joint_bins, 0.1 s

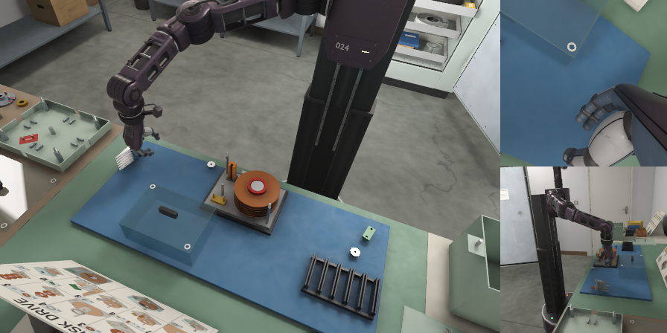R joints 70 57 -88 49 92 -72 3, 463 -456 138, -61 13 -79, 77 -17 -62, 30, tips 13 18 105, 20 61 105, 5 61 105, -8 34 56, -18 33 50. Torso joints 828. Base. Camera 985 29 799, -63 -22 -74, -38 92 5

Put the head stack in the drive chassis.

130 128 126 128 119 127 153 98 128 128 128 128 128 128 128 128 128 128 128 128 128 128 128 128 128 128 128
